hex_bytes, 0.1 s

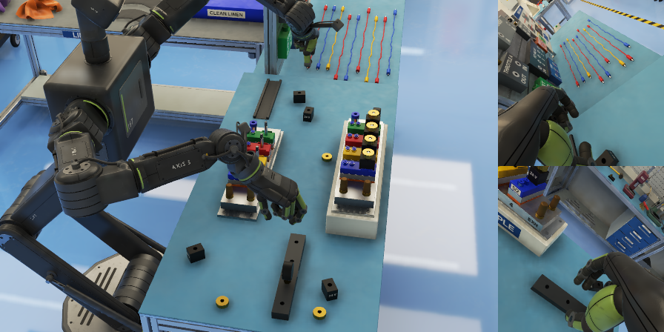R 37 993 1085, 1 100 1, 99 -1 -14, 38, tips 15 20 124, 24 73 126, 6 74 125, -10 40 66, -22 39 59. L 152 991 1762, 1 100 3, -24 3 -97, 24, tips 17 -20 106, 16 -74 107, 7 -44 74, -10 -40 66, -21 -39 60. Base. Camera 1122, -2 62 79, 100 3 0

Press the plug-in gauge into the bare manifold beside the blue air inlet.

6DC85B84C7FE7F88489AA800800800800800800800800800800800800800800800800800800800800800BF6800800800800800800800800800800800800800800800800800800
